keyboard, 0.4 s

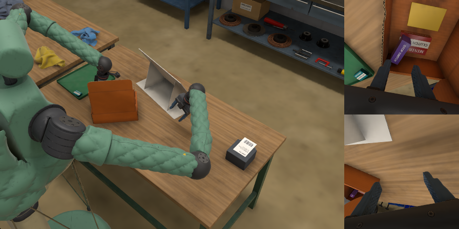R 35 1356 1345, -50 86 6, 56 38 -74, 80. L -410 1339 1500, -21 98 -2, 6 0 -100, 40. Base. Camera 2251, 1 71 70, 100 -1 0

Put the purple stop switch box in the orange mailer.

L> a1 f17 w2 e13 x4
